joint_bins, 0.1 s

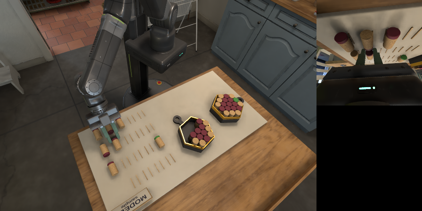R joints 74 53 71 44 43 -84, 293 -591 31, 55 -19 -82, 33 95 0, 22. Torso joints 472. Base. Camera 565 -695 632, -32 45 -83, 77 63 4

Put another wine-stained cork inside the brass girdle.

128 128 128 128 128 128 0 128 128 128 128
